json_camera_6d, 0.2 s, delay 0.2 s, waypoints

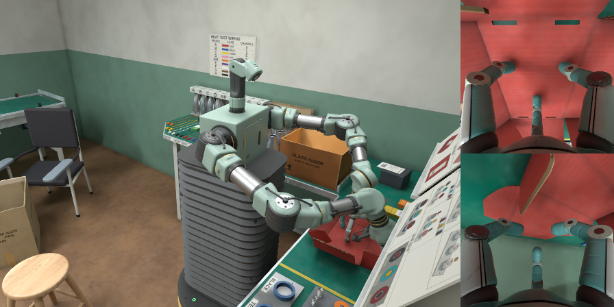R 547 333 1049, 51 80 33, 53 -59 61, 48, tips 0 -32 133, 28 16 133, -28 16 133. L 473 307 1234, -2 91 42, 99 8 -11, 80, tips 0 48 147, 42 -24 146, -41 -24 146. Base. Camera 801, 1 -91 -41
{"right": {"position": [0.547, 0.333, 1.049], "rotation": [-0.679, 0.141, 0.721, 0.527, -0.590, 0.612], "gripper": 0.048, "thumb": [0.000, -0.032, 0.133], "index": [0.028, 0.016, 0.133], "middle": [-0.028, 0.016, 0.133]}, "left": {"position": [0.473, 0.307, 1.234], "rotation": [0.131, -0.409, 0.903, 0.991, 0.075, -0.110], "gripper": 0.080, "thumb": [0.000, 0.048, 0.147], "index": [0.042, -0.024, 0.146], "middle": [-0.041, -0.024, 0.146]}, "base": [0.000, 0.000, 0.000]}

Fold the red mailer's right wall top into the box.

{"right": {"position": [0.534, 0.358, 1.073], "rotation": [-0.763, -0.075, 0.642, 0.551, -0.596, 0.585], "gripper": 0.048, "thumb": [0.000, -0.031, 0.133], "index": [0.027, 0.016, 0.132], "middle": [-0.027, 0.016, 0.132]}, "left": {"position": [0.473, 0.322, 1.242], "rotation": [0.137, -0.412, 0.901, 0.990, 0.071, -0.118], "gripper": 0.084, "thumb": [0.000, 0.048, 0.146], "index": [0.041, -0.025, 0.148], "middle": [-0.047, -0.022, 0.147]}, "base": [0.000, 0.000, 0.001]}
